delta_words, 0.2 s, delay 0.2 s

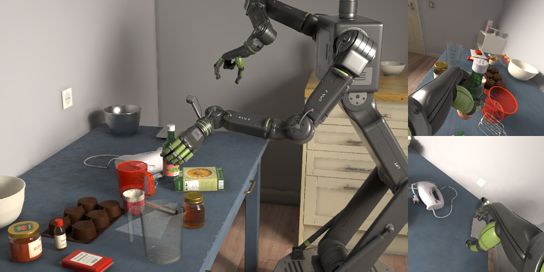R 88 428 2149, -19 98 7, -94 -20 29, 60, tips 15 9 124, 24 84 125, 6 84 125, -10 40 66, -22 39 60. L -132 601 1759, -80 60 -7, 0 12 99, 29, tips 18 -20 124, 20 -61 124, 2 -67 125, -14 -70 121, -29 -64 109. Camera 753, 0 29 96, 100 1 0

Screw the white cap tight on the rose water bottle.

R right 1 open 1t499499500i500500500m500500500r500500500l500500500 L left 2 down 63 near 5 ccw 1 close 15t501458485i500519493m501510496r501506499l504504499
